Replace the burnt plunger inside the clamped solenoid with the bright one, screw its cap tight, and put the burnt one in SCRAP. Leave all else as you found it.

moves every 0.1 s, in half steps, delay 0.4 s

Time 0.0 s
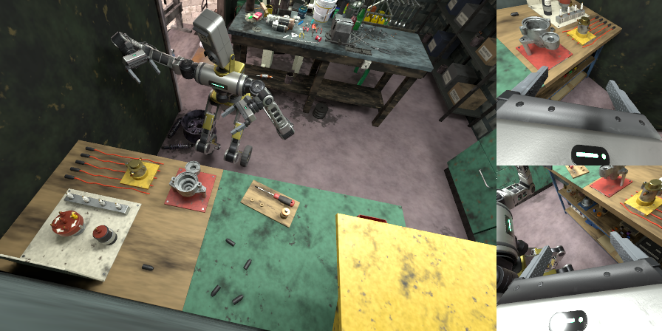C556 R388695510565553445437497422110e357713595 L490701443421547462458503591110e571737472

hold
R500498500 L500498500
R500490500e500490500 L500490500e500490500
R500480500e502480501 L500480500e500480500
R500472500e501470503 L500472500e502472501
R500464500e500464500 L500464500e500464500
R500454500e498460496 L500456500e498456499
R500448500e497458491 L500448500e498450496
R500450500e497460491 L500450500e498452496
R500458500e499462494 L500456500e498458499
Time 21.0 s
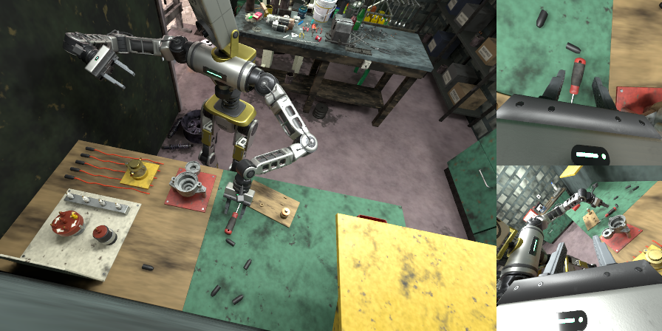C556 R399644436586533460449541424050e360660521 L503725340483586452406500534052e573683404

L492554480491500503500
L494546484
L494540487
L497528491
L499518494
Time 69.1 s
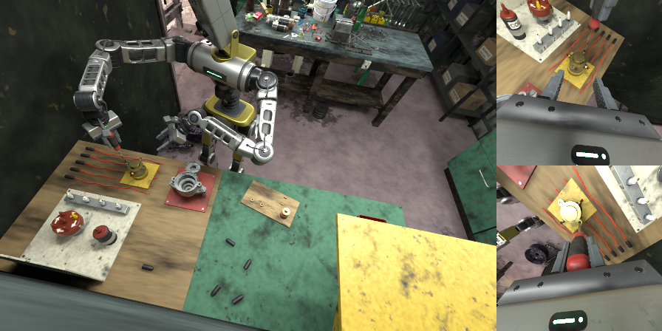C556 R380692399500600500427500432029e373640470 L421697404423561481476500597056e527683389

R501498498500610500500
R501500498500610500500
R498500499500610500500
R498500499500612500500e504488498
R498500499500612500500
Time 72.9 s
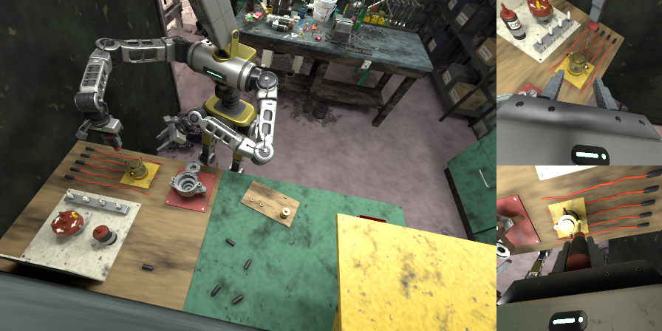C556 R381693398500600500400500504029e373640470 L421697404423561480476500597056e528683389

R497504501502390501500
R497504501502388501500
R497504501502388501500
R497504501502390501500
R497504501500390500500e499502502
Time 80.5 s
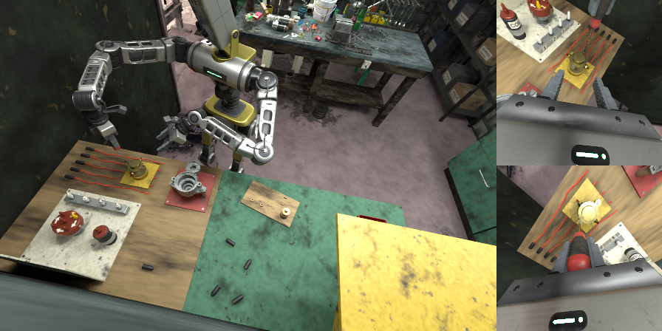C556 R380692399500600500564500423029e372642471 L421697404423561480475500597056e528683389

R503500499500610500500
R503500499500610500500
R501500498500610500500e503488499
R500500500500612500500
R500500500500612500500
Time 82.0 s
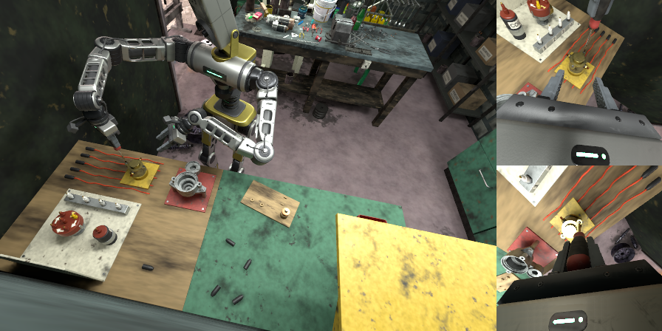C556 R380692398500600500428500569029e373637470 L421697404423561481476500597056e528683389

R500506500500566500500
R500510500500518500500
R500508500500460500500
R500504500500414500500
R500504500500392500500
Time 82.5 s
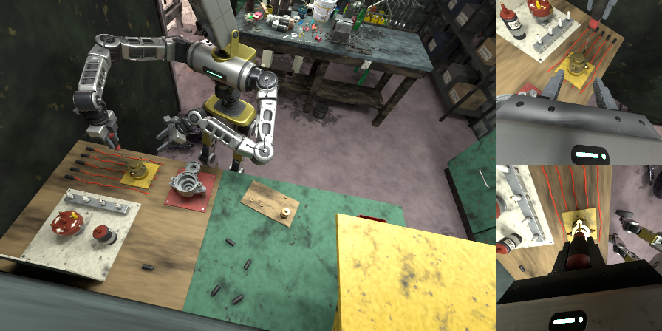C556 R380692398500600500518500598029e374635470 L421697404423561480476500597056e528683389

R502504501500388500500e498504499
R501504503500388500500
R501504503500388500500
R499504502502388501500
R499504502502388501500
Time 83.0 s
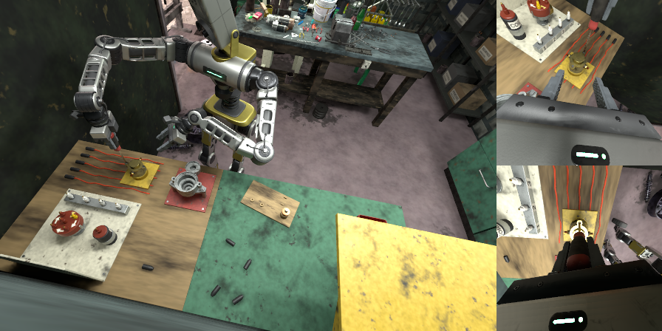C556 R380693398500600500479500598029e373637470 L421697404423561480476500597056e528683389

R499504502503388499500
R498504503501388498500
R498504503500388500500
R498504503500388500500
R499504502502388501500e501502498
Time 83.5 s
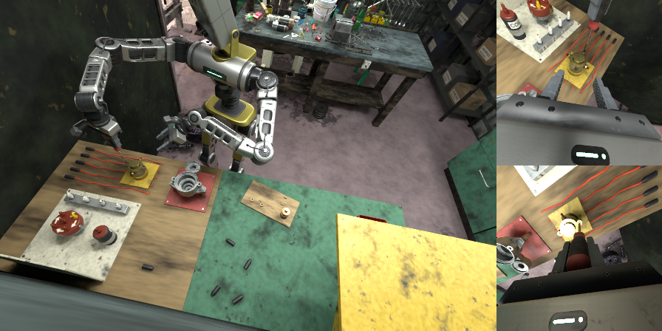C556 R380693398500600499406500534029e373639470 L421697404423561481476500597056e528683389

R499504502502388501500
R499504502502388501500
R496504502502388501500
R496504502500388500500
R496504502500388500500
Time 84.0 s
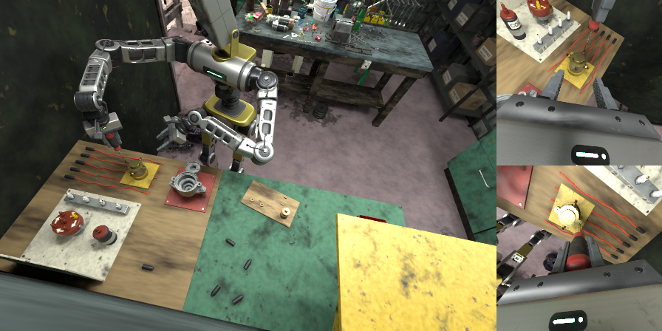C556 R380693399500600499421500438029e372640471 L421697404423561480476500597056e528683389

R497504501502388501500
R497504501502388501500
R497504501502388501500e501500498
R497504501502388501500
R498504499502388501500
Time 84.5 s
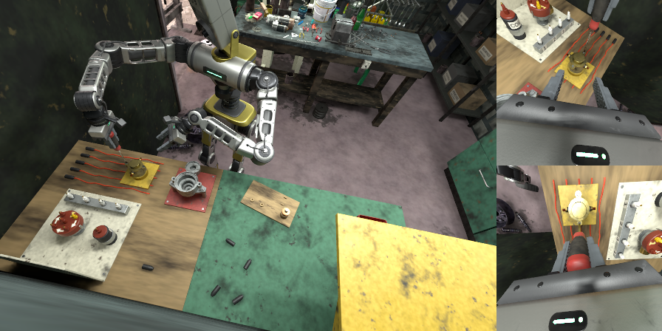C556 R380693399501600499511499401029e372642471 L421697404423561480476500597056e528683389

R498504499501396503500
R500504500499434502500
R499504502500474500500
hold
hold
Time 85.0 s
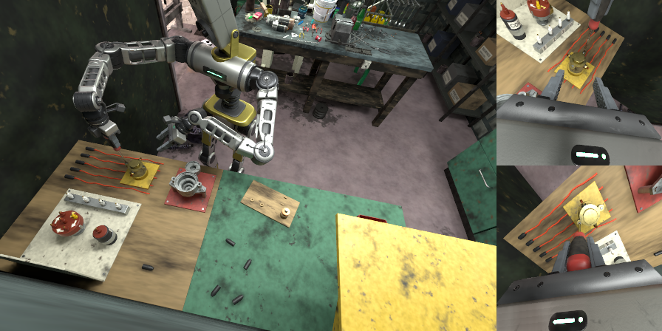C556 R380693399501600500590499456029e372643470 L421697404423561481476500597056e528682389

R500498500
R500492500502508501500
R499490502502546501500
R499494502500586500500
R499498502500606500500
R500500500500610500500e502490501
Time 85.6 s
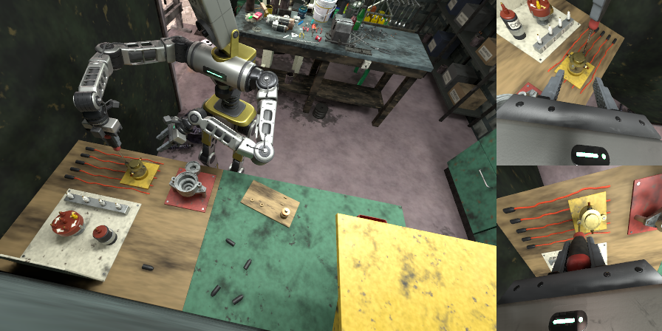C556 R380693399500600500599500485029e372643470 L421697404423561481476500597056e528682389

R502500501500612500500
R502498501500612500500
R502500501500610500500
R500500500500610500500
R503500499500610500500
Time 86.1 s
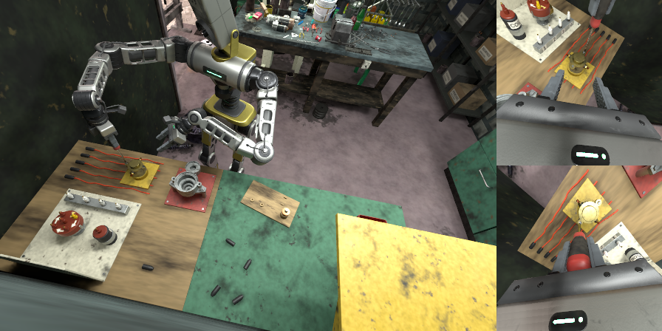C556 R380692399500600500564500423029e372642470 L421697404423561480476500597056e528683389

R501498498500610500500
R503498499500610500500e502490501
R500500500500612500500
R500500500500612500500
R500500500500610500500
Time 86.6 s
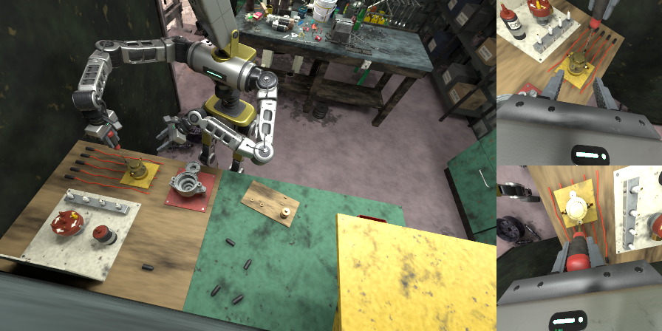C556 R380692399500600500469500405029e372641471 L421697404423561480476500597056e528683389

R501498498500610500500
R501500498500610500500e504488498
R501500498500612500500
R500500500500612500500
R500498500500610500500
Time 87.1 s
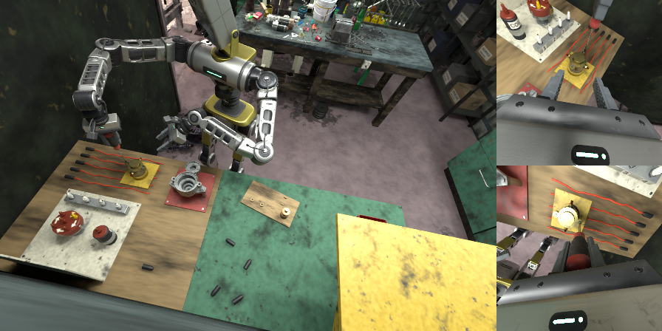C556 R380692399500600500403500475029e373639471 L421697404423561481476500597056e528683389

R498498499500610500500
R498500499500610500500
R498500499500610500500
R500500500500610500500e504486501
R500500500501604498500
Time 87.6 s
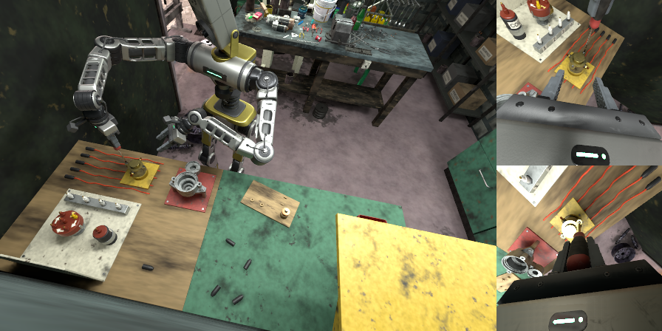C556 R380691399500600500428500569029e373637471 L421697404423561481476500597056e528683389

R500506500501566498500
R500512500500518500500
R500510500500460500500
R502504501500414500500
R502504501500392500500
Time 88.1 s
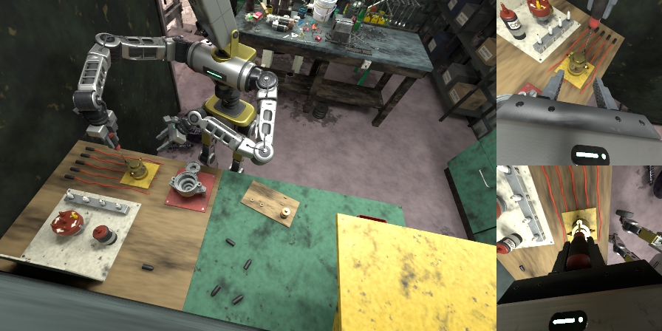C556 R380691398500600500518500598029e374635470 L421697404423561481476500597056e527683389

R502504501500388500500
R500504500500388500500
R501504503500386500500
R501504503500386500500
R499504502500388500500e498504499
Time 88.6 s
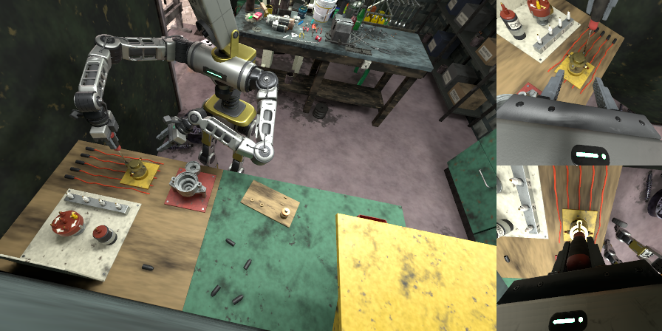C556 R380693398500600499479500598029e374636470 L421697404423561480476500597056e527683389

R499504502503388499500
R499504502502386501500
R499504502500386500500
R498504503500388500500
R498504503500388500500
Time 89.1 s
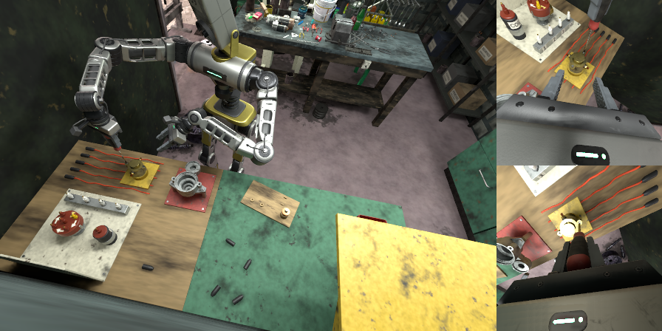C556 R380693399500600499406500534029e373638471 L421697404423561480476500597056e528683389

R499504502502388501500
R497504501502388501500
R497504501502388501500e501502498
R496504502502388501500
R497504501502388501500
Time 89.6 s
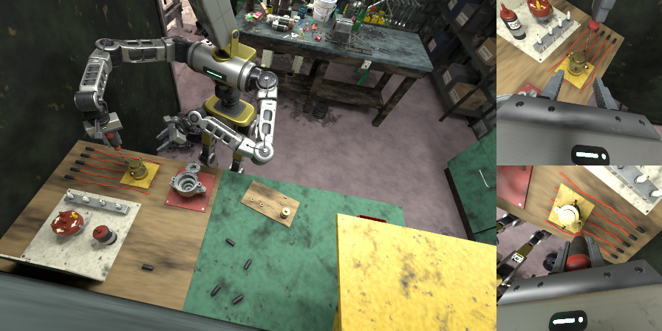C556 R380693399500600499421499438029e372640471 L421697404423561481476500597056e528683389

R497504501502388501500
R497504501502388501500
R497504501500388500500
R497504501500386500500
R497504501502386501500
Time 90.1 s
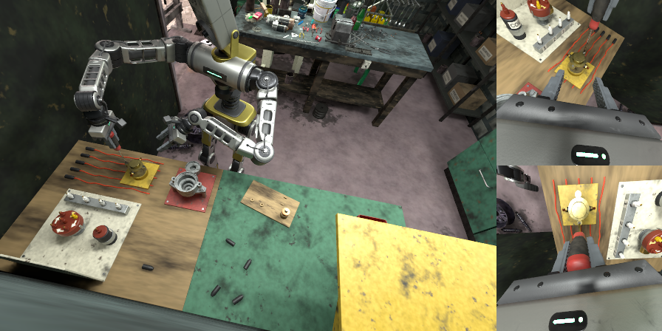C556 R380692399500600499510499401029e372642471 L421697404423561480475500597056e528683389

R498502499502394501500e502498497
R500498500502434501500
R499492502500482500500
R499490502500540500500
R499494502502584501500
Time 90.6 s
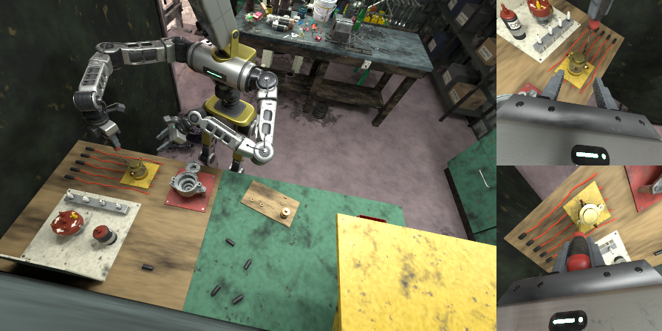C556 R380692399500600499590499456029e372643470 L421697404423561480476500597056e527683389

R502498501502606501500
R500500500500610500500
R500500500498610499500
R502500501500610500500
R502498501500610500500e502488501
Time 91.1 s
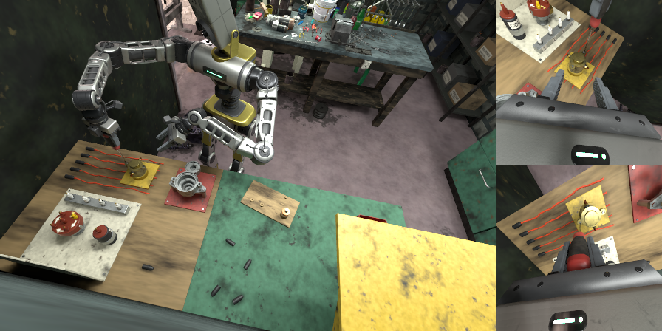C556 R380691399500600500589500455029e372642470 L421697404423561481476500597056e528683389

R502498501500610500500
R502500501500612500500
R502500501500612500500
R501500498500610500500
R501500498500610500500
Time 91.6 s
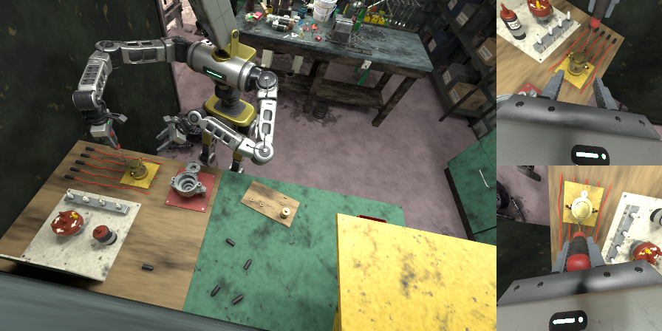C556 R380691399500600500509500400029e372641470 L421697404423561481476500597056e528683389

R501500498500610500500
R500498500500612500500e503488499
R500498500500612500500
R501498498500610500500
R501500498500610500500
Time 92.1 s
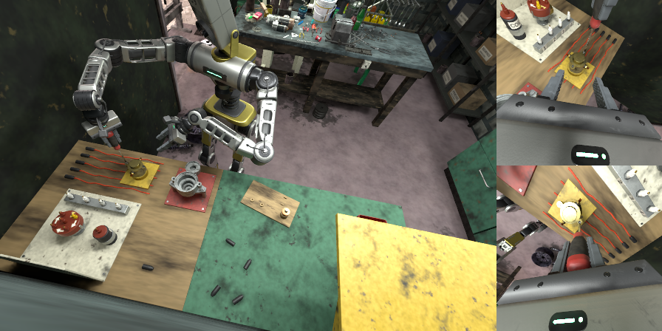C556 R380691399500600500421500439029e373640471 L421697404423561480476500597056e528683389

R499500497500610500500
R500500500500610500500
R500500500500612500500
R498498499500612500500e504488498
R498500499500610500500
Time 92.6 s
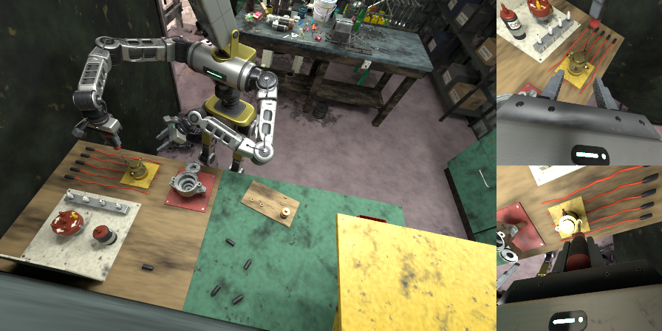C556 R380691399500600500406500535029e373638470 L421697404423561481476500597056e527683389

R500500500500610500500
R500500500500604500500
R500504500500566500500
R500512500
R500510500501504498500
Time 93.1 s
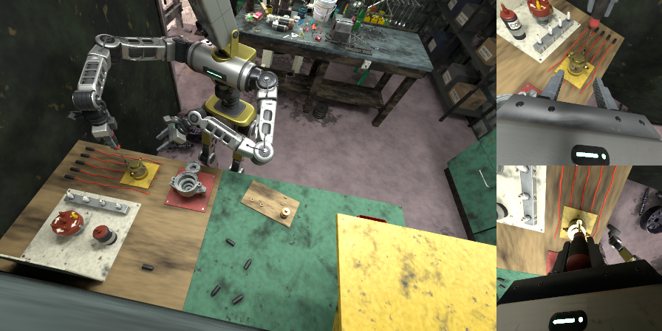C556 R380691398500600500480500598029e374636470 L421697404423561481476500597056e527683389

hold
R500504500
hold
R500504500500492500500
R500504500500454500500
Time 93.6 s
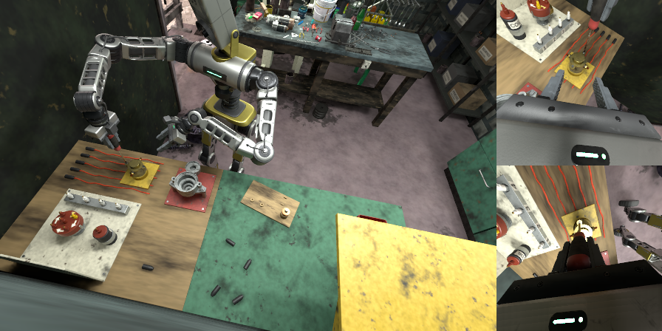C556 R380692398500600500529500596029e374635470 L421697404423561480476500597056e528683389

R500504500500414500500e500502500
R502504501500392500500
R502504501500388500500
R501504503500388500500
R501504503500388500500
R501504503500386500500
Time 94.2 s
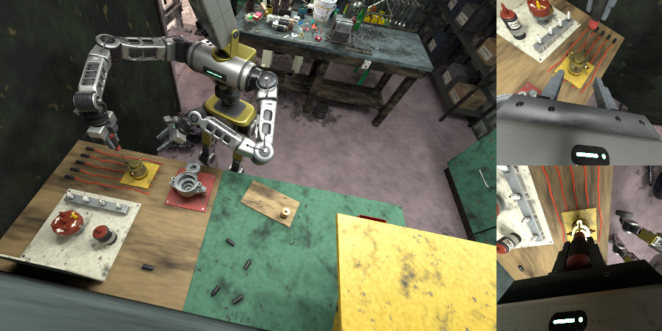C556 R380692398500600500499500600029e374636470 L421697404423561480476500597056e528683389

R499504502502386501500
R499504502503388499500
R499504502503388499500
R499504502500388500500e498502499
R498504503500386500500
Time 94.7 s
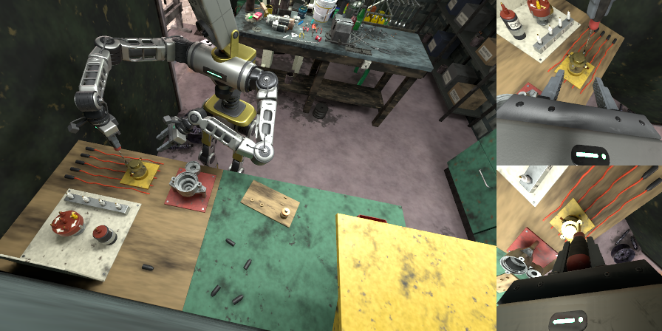C556 R380692399500600499415500552029e373638471 L421697404423561480476500597056e527683389

R498504503500386500500
R499504502502388501500
R499504502502388501500
R497504501503388499500
R496504502503388499500
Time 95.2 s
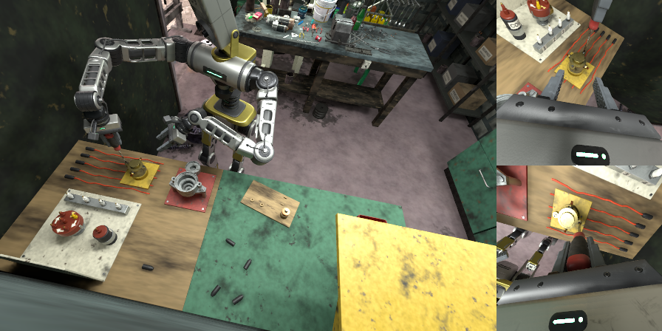C556 R380692399500600499410500455029e373639471 L421696404423561481476500597056e527683389

R497504501502388501500
R499504502500388500500
R497504501500388500500e500500500
R497504501502388501500
R498504499502388501500
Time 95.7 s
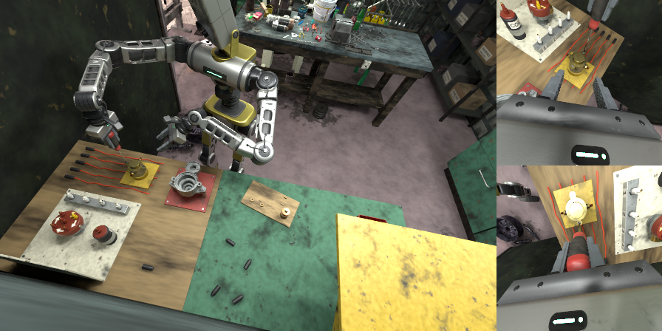C556 R380692399500600500490500400029e372641471 L421697404423561481476500597056e528683389

R498504499502388501500
R498502499500396500500
R499496502500432500500
R499492502500480500500
R500490500500538500500
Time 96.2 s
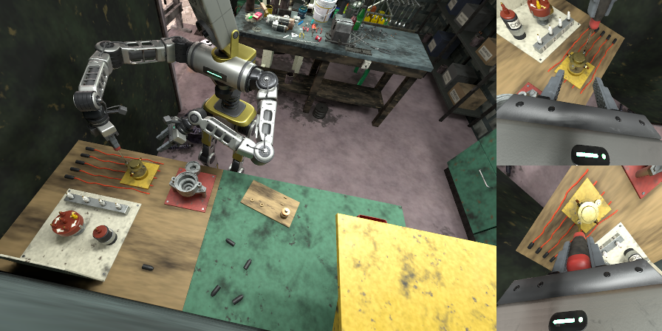C556 R380692399500600500579500439029e372642470 L421697404423561480475500597056e528683389

R500494500502582501500
R502498501502600501500
R501500503500604500500e499488504
R499500502500606500500
R500500500500606500500
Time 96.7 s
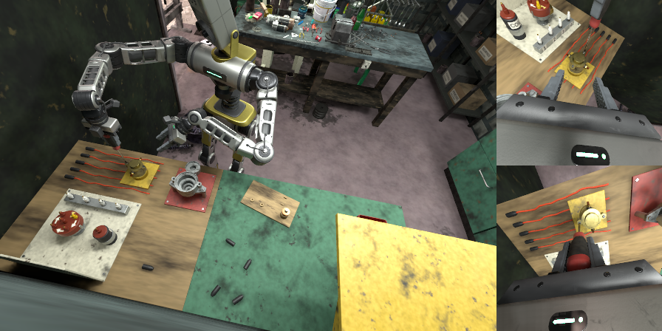C556 R380691399500600500593500464029e372642470 L421697404423561481476500597056e527683389

R503500499500604500500
R502498501500604500500
R502498501500606500500
R500500500500606500500
R501500498500604500500
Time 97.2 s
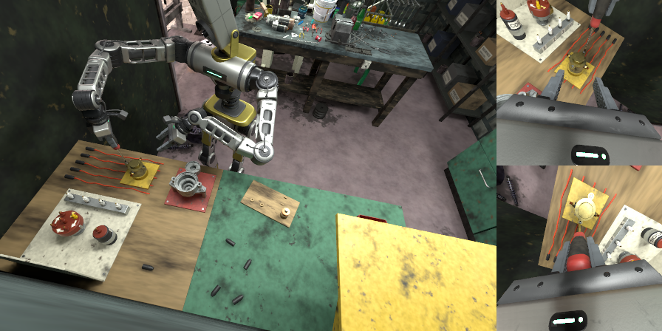C556 R380691399500600500534500406029e372641470 L421697404423561481476500597056e527683389

R501500498500604500500
R503500499500606500500e503488499
R500500500499606502500
R500498500499604502500
R500500500500604500500
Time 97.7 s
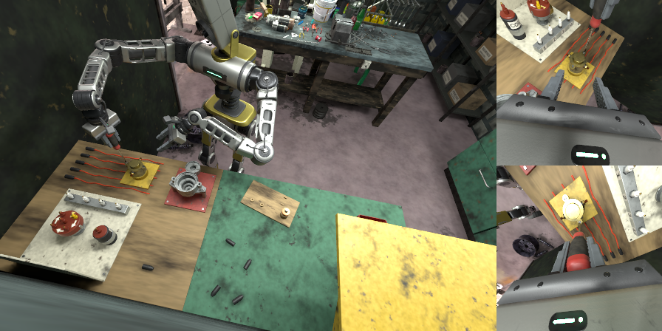C556 R380691399500600500443500418029e373640470 L421697404423561481476500597056e528683389

R501500498500606500500
R501500498500598500500
R500504500500562500500
R500510500500516500500
R499510502500462500500
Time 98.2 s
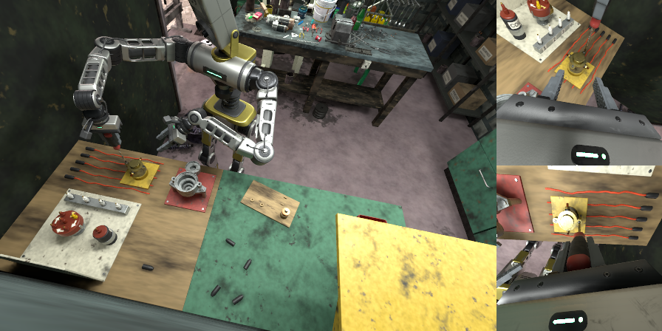C556 R380691399500600500400500500029e373638471 L421697404423561481476500597056e528683389

R499504502500420500500
R499504502500398500500
R502504501500390500500
R501502503502384501490e500502500
R502502501502384501490
